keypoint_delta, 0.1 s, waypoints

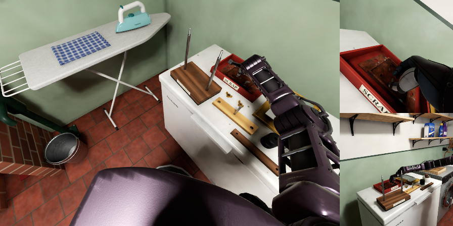R 373 482 516, 3 97 23, 64 -19 75, 18, tips 13 25 105, 18 55 105, 4 55 105, -11 55 102, -23 56 92. Base. Head 15 60. Camera 553, 0 87 49, 100 0 0

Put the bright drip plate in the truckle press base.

R513467472500498512485497511t500500500i500500500m500499500r500500500l499500500 B500499500
